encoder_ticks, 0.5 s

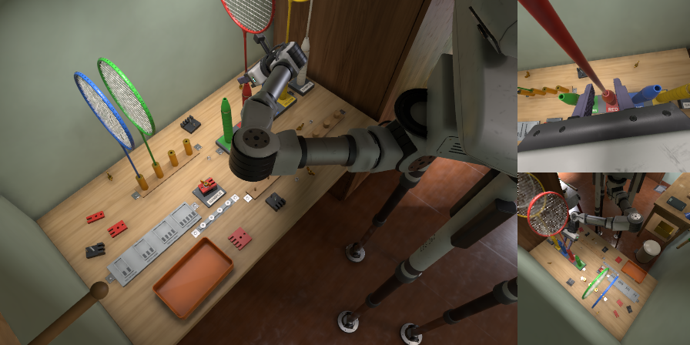R joints -31 100 94 129 130 72 94, 693 -271 262, 65 -29 -71, -41 -91 0, 36. Torso joints 657. Base. Camera 455 554 1092, 12 -51 -85, -97 -23 0
1700,3190,3123,3520,3532,2862,3120,36,657,0,0,2048

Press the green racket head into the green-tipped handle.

1587,3214,3081,3602,3497,2845,3145,36,657,0,0,2048
